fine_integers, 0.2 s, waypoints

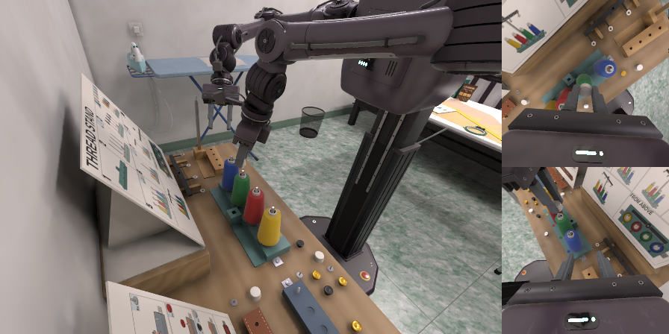R 513 -190 196, 31 59 -74, 89 -46 0, 43. L 524 -20 183, 15 -15 -98, -70 -71 0, 24. Base. Camera 766 429 539, -42 -69 -60, -88 48 7
51344,-18960,19647,-22455,-13713,-8614,4330,52428,-2019,18319,28218,-11530,3020,2358,0,0,0

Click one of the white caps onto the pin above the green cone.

51333,-18954,19653,-22456,-13713,-8613,4330,52316,-1850,17705,28209,-11522,3025,34,-13,-20,1
